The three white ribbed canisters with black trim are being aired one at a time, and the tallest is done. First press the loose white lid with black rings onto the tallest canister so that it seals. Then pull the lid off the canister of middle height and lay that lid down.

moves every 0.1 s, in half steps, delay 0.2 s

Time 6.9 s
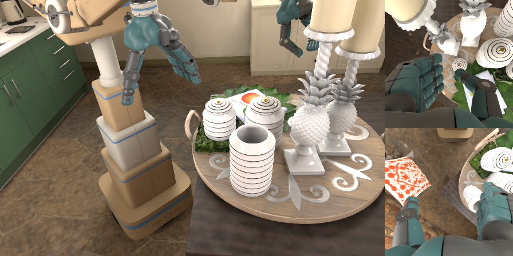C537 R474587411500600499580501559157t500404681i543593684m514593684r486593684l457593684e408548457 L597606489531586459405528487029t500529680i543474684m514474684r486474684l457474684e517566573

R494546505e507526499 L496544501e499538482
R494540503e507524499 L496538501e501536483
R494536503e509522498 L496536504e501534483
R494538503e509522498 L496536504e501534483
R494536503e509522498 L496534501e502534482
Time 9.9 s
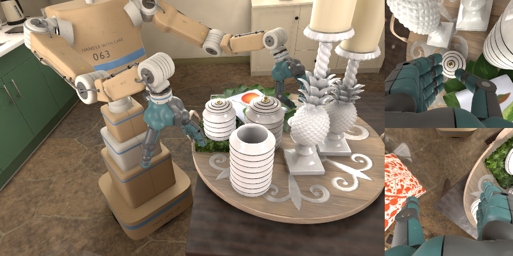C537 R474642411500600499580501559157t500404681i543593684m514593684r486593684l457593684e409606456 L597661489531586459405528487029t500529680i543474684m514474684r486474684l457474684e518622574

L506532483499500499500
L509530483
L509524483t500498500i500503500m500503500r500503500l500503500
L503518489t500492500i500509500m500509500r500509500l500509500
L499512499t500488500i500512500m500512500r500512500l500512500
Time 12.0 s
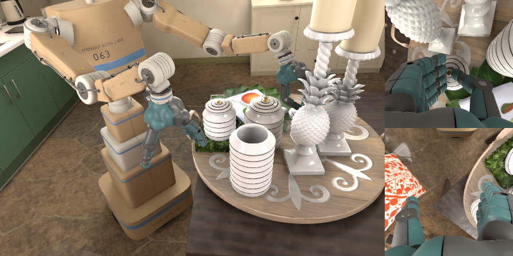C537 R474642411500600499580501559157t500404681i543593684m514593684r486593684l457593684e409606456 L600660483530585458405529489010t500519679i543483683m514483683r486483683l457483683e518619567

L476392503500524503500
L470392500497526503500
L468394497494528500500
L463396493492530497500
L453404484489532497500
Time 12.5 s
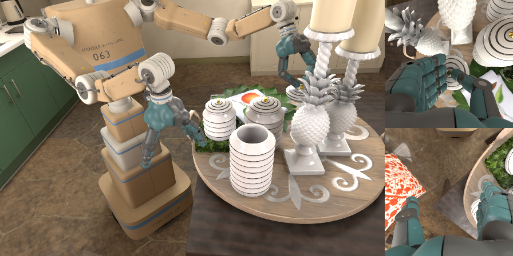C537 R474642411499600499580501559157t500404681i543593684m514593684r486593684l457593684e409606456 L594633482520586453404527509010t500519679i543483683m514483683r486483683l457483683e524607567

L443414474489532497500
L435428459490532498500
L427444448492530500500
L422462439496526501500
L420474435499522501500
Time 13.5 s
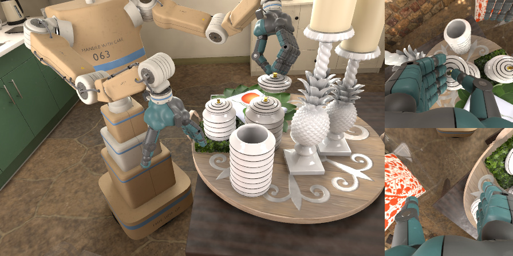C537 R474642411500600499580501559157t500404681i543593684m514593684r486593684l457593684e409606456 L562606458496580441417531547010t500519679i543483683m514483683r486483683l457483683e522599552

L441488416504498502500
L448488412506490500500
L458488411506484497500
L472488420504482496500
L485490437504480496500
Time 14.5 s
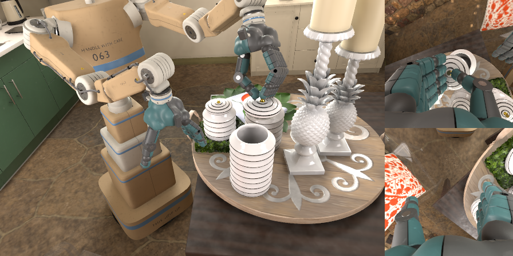C537 R474642411500600499580501559157t500404681i543593684m514593684r486593684l457593684e409606456 L543604418505586449411527537010t500519679i543483683m514483683r486483683l457483683e501582518

hold
L489498500
L478502493
L471508489
L469514487
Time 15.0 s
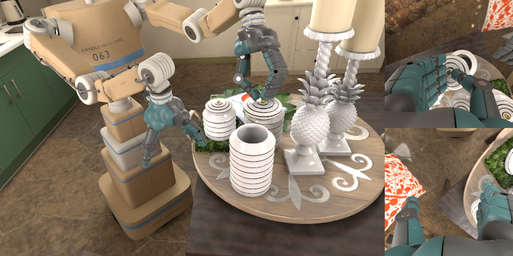C537 R474642411500600499580501559157t500404681i543593684m514593684r486593684l457593684e409606456 L543604417506585448411528536010t500519679i543483683m514483683r486483683l457483683e501582517

L472524490
L476530492
L483532497
L489530500
L491526502500500500500
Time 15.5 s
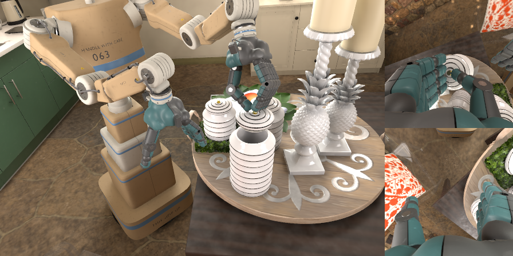C537 R474642411500600499580501559157t500404681i543593684m514593684r486593684l457593684e409606456 L537611413506585448411528536010t500519679i543483683m514483683r486483683l457483683e498588515

L494520503
L496518504
L496514504
L496512504
L496510504
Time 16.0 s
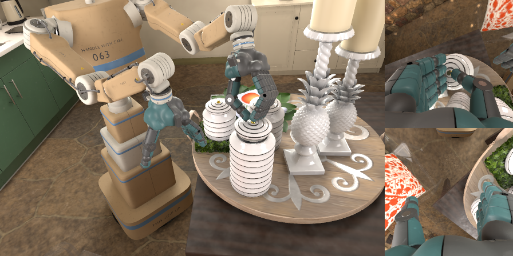C537 R474642411500600499580501559157t500404681i543593684m514593684r486593684l457593684e409606456 L536619412506585448411528536010t500519679i543483683m514483683r486483683l457483683e497593516

L496510504
L496514504
L496518504
L496522504
L498526504
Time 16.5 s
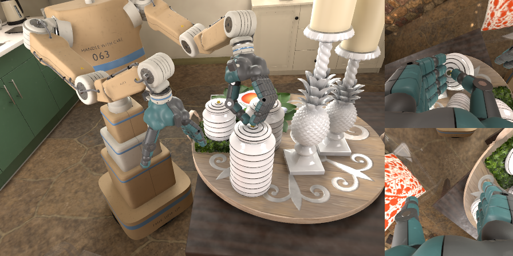C537 R474642411500600499580501559157t500404681i543593684m514593684r486593684l457593684e409606456 L536622412506585448411528536010t500519678i543483683m514483683r486483683l457483683e496596517

L498534504t500477489m500512495r500512495
L498540504t500476488m500511496r500511496
L500546503
L500550503
L501552504
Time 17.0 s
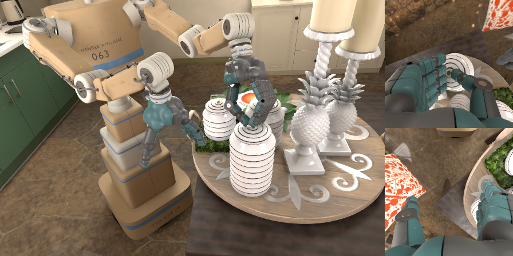C537 R473642411500600499580501559157t500404681i543593684m514593684r486593684l457593684e409605456 L535623412507584446412530536009t500518678i543483683m514483683r486483683l457483683e496598517

L501552504
hold
hold
L501538504
L501522504
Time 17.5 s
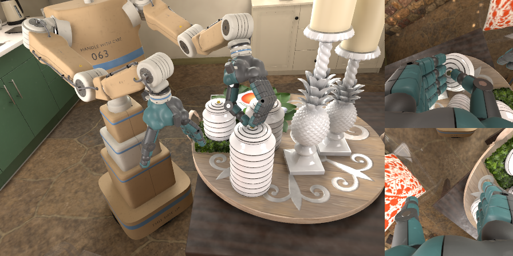C537 R473642411500600499580501559157t500404681i543593684m514593684r486593684l457593684e409605456 L535623412508584446412531535009t500518677i543483683m514483683r486483683l457483683e496597517

L501510504504500504500
L500498506
L498492507
L495488507
L495488507
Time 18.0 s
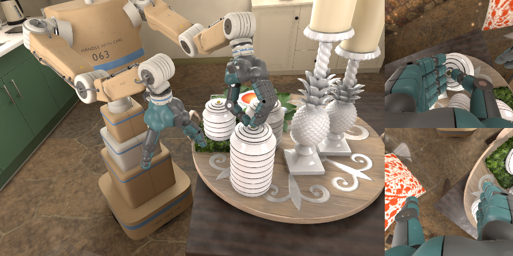C537 R474643411500600499580501559157t500404681i543593684m514593684r486593684l457593684e409605456 L536623412507585448411529536010t500518678i543483683m514483683r486483683l457483683e496596516

hold
hold
hold
Lt500486494i500508497m500508497r500508497l500508497
Lt500494498i500503499m500503499r500503499l500503499
Lt500501500i500499500m500499500r500499500l500499500
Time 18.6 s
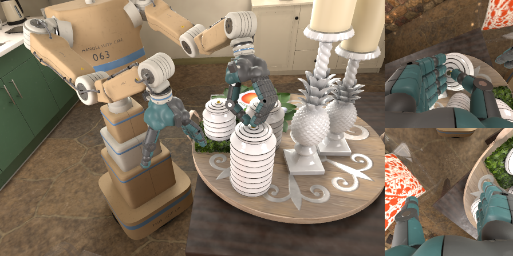C537 R474642411500600499580501559157t500404681i543593684m514593684r486593684l457593684e409606456 L536622412506585448411528536010t500519678i543483683m514483683r486483683l457483683e496596517

Li500498500m500498500r500498500l500498500
Lt500500499i500498500m500498500r500498500l500498500
Lt500501499i500497500m500497500r500497500l500497500
Lt500505500i500493500m500493500r500493500l500493500
Lt500513501i500487500m500487500r500487500l500487500
Lt500517502i500483501m500483501r500483501l500483501
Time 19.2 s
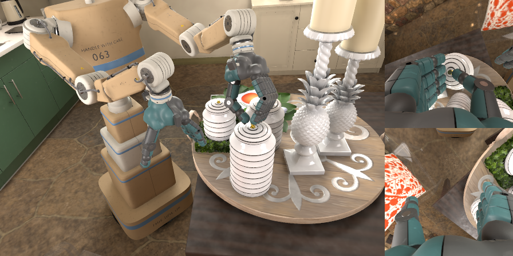C537 R474642411500600499580501559157t500404681i543593684m514593684r486593684l457593684e409606456 L536621413506585448411528536015t500522678i543481683m514481683r486481683l457481683e496595516

Lt500523502i500481501m500481501r500481501l500481501
Lt500522502i500484501m500484501r500484501l500484501
Lt500523500i500483500m500483500r500483500l500483500
Lt500522500i500481500m500481500r500481500l500481500
Lt500522500i500480500m500480500r500480500l500480500
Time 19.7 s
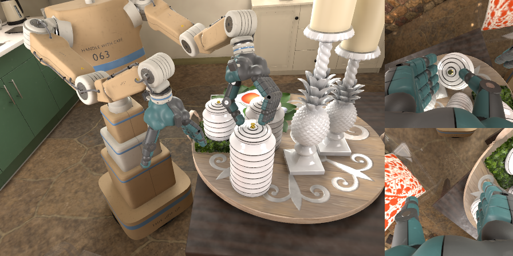C537 R474642411500600499580501559157t500404681i543593684m514593684r486593684l457593684e409606456 L536621413506585448411528536053t500540680i543460684m514460684r486460684l457460684e496595516

Lt500520500i500481500m500481500r500481500l500481500
Lt500520499i500484499m500484499r500484499l500484499
Lt500518499i500481499m500481499r500481499l500481499
Lt500519500i500486500m500486500r500486500l500486500
Lt500520500i500482500m500482500r500482500l500482500
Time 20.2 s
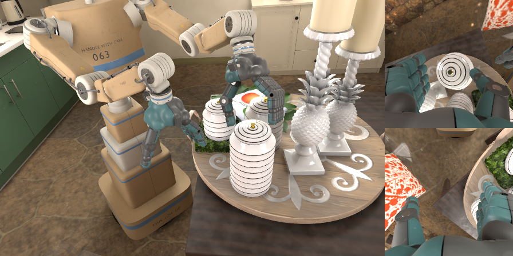C537 R474642411500600499580501559157t500404681i543593684m514593684r486593684l457593684e409606456 L536622413506585448411528536115t500571681i543430684m514430684r486430684l457430684e496595516

hold
hold
Lt500503499
R494498497499500499500 L496490504
R489504483496500493500 L494472508
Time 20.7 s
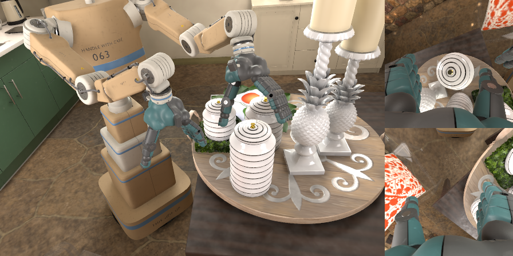C537 R474642411500600499580501559157t500404681i543593684m514593684r486593684l457593684e409606456 L536622413506585448411528536156t500595681i543408684m514408684r486408684l457408684e496595516

R482508465494500484500 L494452517499502501500
R469510449491500478500 L495440530498508510500
R456506440488500478500 L496446542497512517500
R437500438485500475500 L497470552495518524500
R424494445484500477500 L496496558493522531500
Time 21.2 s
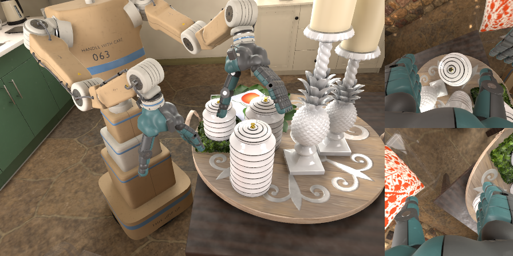C537 R471644404509599495580495560157t500404681i543593684m514593684r486593684l457593684e403612454 L536613416503585448411526538156t500596680i543407684m514407684r486407684l457407684e499592518

R413488456484500480500 L499506564490522534500
R408480468482500484500 L503504574489520532500
R405476476483502488500 L509502587487520531500
R406472484486502491500 L519498597485520531500
R406468489486502494500 L533500603483516529500
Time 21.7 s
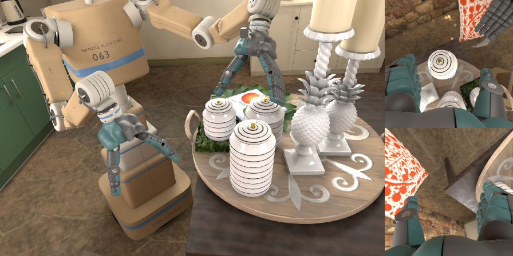C537 R451643389529594480578488561157t500404681i543593684m514593684r486593684l457593684e378628447 L536611431472578444415507553156t500596680i543407684m514407684r486407684l457407684e511594530

R407466494487502498500 L545498605483510526500
R408464498487502501500 L554496603484504521500
R412464499487504504500 L561496599481500518500
R423468503490504504500 L563494594480498516500
R438472503493504504500 L566492592478494515500
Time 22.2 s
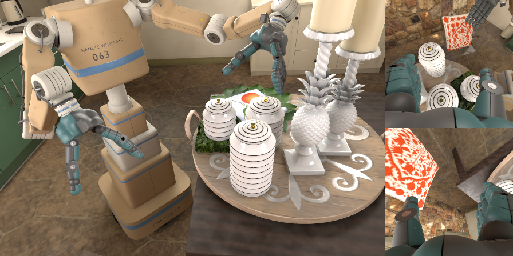C537 R428635386534589469578492562157t500404681i543593684m514593684r486593684l457593684e351631443 L544610454449561439422497562156t500596680i543407684m514407684r486407684l457407684e522599552

R453478502494504505500 L567492588478492515500
R469484502 L566494580478490512500
R484492501 L557494567480488511500
R493496498 L543496553483488511500
L528498536486490508500
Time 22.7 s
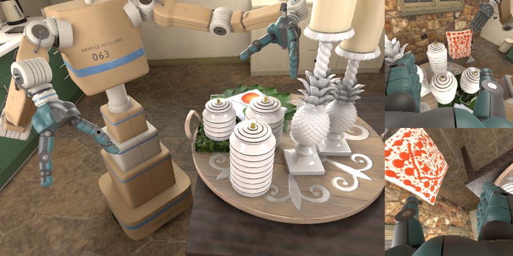C537 R411628387530586460580500560157t500404681i543593684m514593684r486593684l457593684e336627441 L564608481446538425419499558156t500596680i543407684m514407684r486407684l457407684e528597569

L515498525491492505500
L504496513
hold
hold
hold
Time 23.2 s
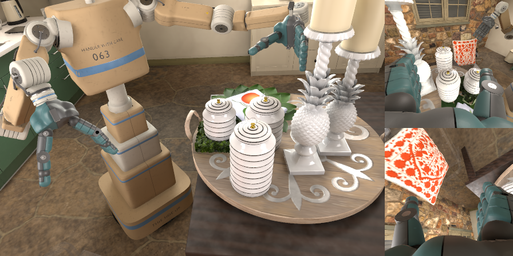C537 R411628387530587460580500559157t500404681i543593684m514593684r486593684l457593684e335627441 L574608490450526417414500552156t500596680i543407684m514407684r486407684l457407684e529596574

hold
hold
R494494503
R493494501
hold
hold
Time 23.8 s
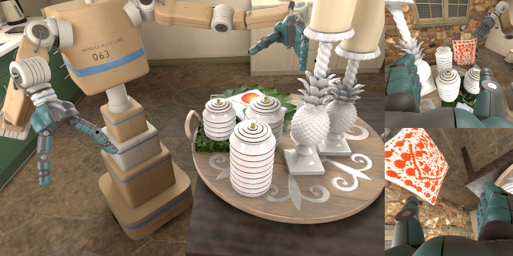C537 R411628387530587460580500559157t500404681i543593684m514593684r486593684l457593684e335626440 L574608490450526418415499552156t500596680i543407684m514407684r486407684l457407684e529595574

R496496501
hold
R496500501 L491498502
R496510501e513516502 L491508502e501504486
R496522501e513530499 L491520502e501520486
R497534500e511542498 L493534501e501534486
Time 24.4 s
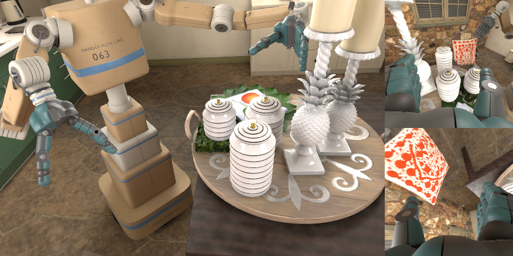C537 R410628387530587460580500559157t500404681i543593684m514593684r486593684l457593684e335626440 L574609490450526418415499552156t500596680i543407684m514407684r486407684l457407684e529595574

R497544500e511548500 L494542500e501540486
R497550500e510552502 L493548501e501542486
R494548500e510552502 L491546502e502542487
R494542500e510546499 L493540504e502540487
R496538501e511544498 L494536503e503538489
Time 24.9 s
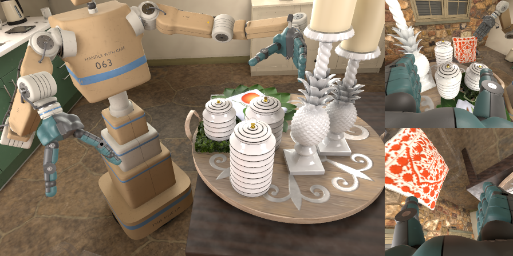C537 R411640387530587460580500559157t500404681i543593684m514593684r486593684l457593684e334637441 L574621489450526418415499552156t500596680i543407684m514407684r486407684l457407684e529606574

R496538501e511544498 L493536501e503540489
R496538501e510544496 L493536501e503540489
R497536500500500500500e512544495 L494536503e503540489
R497538500e512544495 L493536501e503542489
R496538501e510544496 L493536501e502542490
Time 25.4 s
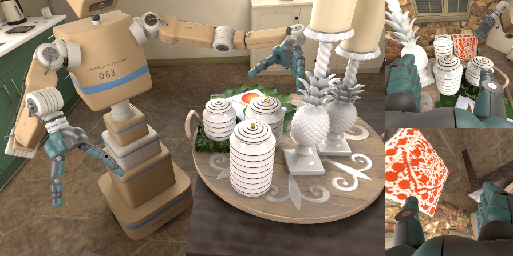C537 R410652387530587460581500559157t500404681i543593684m514593684r486593684l457593684e333648440 L574633490450526418415499552156t500596680i543407684m514407684r486407684l457407684e530619575

R496536501e509542495 L493534501e502540490
R496534501e509542495 L494532503e505540490
R497532500e509540492 L494530503e503540492
R497524500e509534489 L494522503e505538493
R496510501e509520492 L494508503e505522490
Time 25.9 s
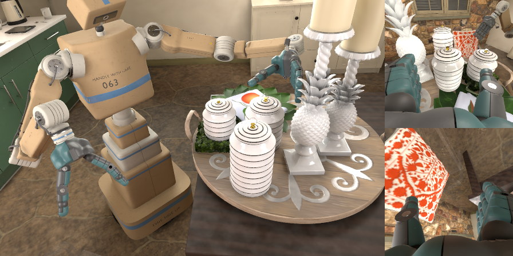C537 R410663387530587460581500559157t500404681i543593684m514593684r486593684l457593684e333659438 L574643490450526418414499552156t500596680i543407684m514407684r486407684l457407684e531632577

hold
R496494501
hold
hold
hold
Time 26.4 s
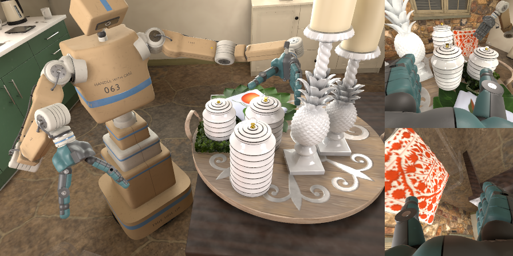C537 R410664387530587460581500559157t500404681i543593684m514593684r486593684l457593684e332662436 L574645490450526417414500552156t500596680i543407684m514407684r486407684l457407684e531638578

L487510482
L477524467
L469532452
L467532446499498499500
L461532443
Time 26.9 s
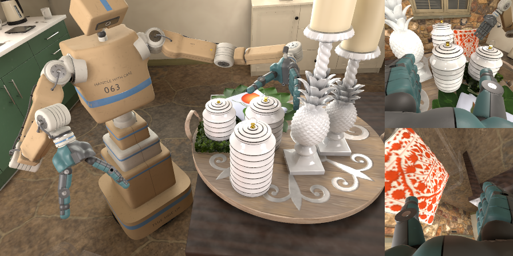C537 R410665387530587460581500559157t500404681i543593684m514593684r486593684l457593684e332662436 L571650485450526418415499552156t500596680i543407684m514407684r486407684l457407684e530640577

L463530445
L465522451
L469516458t500497500i500503500m500503500r500503500l500503500
L476510468t500491500i500508500m500508500r500508500l500508500
L481506477t500488500i500512500m500512500r500512500l500512500
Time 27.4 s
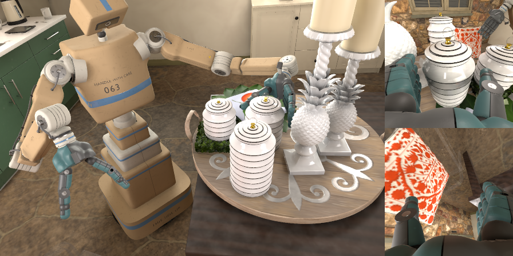C537 R410665387530587460581500559157t500404681i543593684m514593684r486593684l457593684e332662436 L562658470450526417414500551156t500596680i543407684m514407684r486407684l457407684e527649571

L486502485t500489500i500511500m500511500r500511500l500511500
L492498494t500490499i500511499m500511499r500511499l500511499
Lt500500499i500511500m500498500r500511500l500511500
L494496500t500503500i500512500r500498500l500512500
Lt500492502i500503501m500503501r500503501l500503501
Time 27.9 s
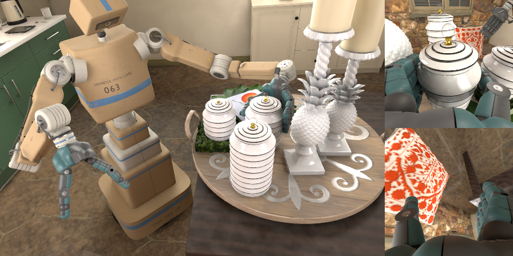C537 R410665387530587460581500559157t500404681i543593684m514593684r486593684l457593684e332662436 L560660464451526417414500551139t500585680i543421683m514421683r486421683l457421683e525652569

Lt500477505i500508502m500507502r500507502l500507502
Lt500464504i500514502m500512502r500512502l500512502
Lt500462503i500516502m500516502r500516502l500516502
L494496500t500464503
Lt500465504m500517503r500517503l500517503
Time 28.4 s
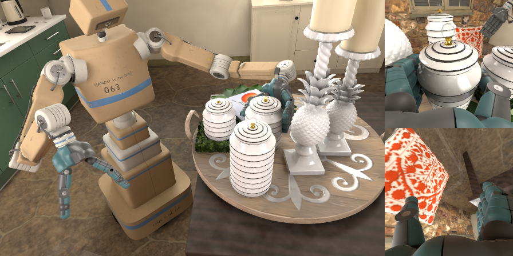C537 R410665387530587460581500559157t500404681i543593684m514593684r486593684l457593684e332662436 L559660464451526417414500551136t500583680i543421683m514421683r486421683l457421683e525652568

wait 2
R514490506500498494500t500505500i500495500m500495500r500495500l500495500 L496484501
R532480511502496490500t500511500i500489500m500489500r500489500l500489500 L497470503499500499500
R546468517503494486500t500511500i500489500m500489500r500489500l500489500 L500446506
R557460523505492485500t500510499i500489500m500489500r500489500l500489500 L501426513
R567454528506492483500t500509499i500489500m500489500r500489500l500489500 L502410531
